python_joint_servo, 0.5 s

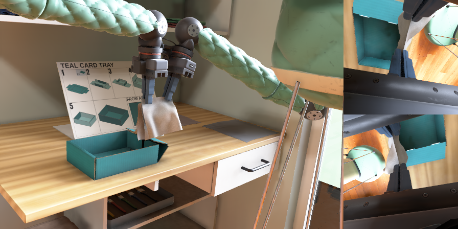R joints 21 32 -35 126 53 -100 -27, 581 -100 1015, 5 34 -94, 99 -13 0, 2. L joints 75 29 -98 116 71 -83 -7, 591 -24 1012, 0 0 -100, -99 13 0, 4. Torso joints 885. Base. Camera -83 670 1221, 62 -74 -25, -75 -65 7
right.servo_j([0.364, 0.566, -0.607, 2.192, 0.932, -1.744, -0.470])
right.gripper.move(0.002)
left.servo_j([1.306, 0.504, -1.707, 2.033, 1.231, -1.441, -0.130])
left.gripper.move(0.004)
torso.move(0.885)
base.move(0.000, 0.000, 0.000)

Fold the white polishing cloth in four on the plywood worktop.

right.servo_j([0.304, 0.674, -0.525, 2.228, 1.004, -1.709, -0.522])
left.servo_j([1.303, 0.388, -1.706, 1.987, 1.236, -1.458, -0.067])
left.gripper.move(0.002)
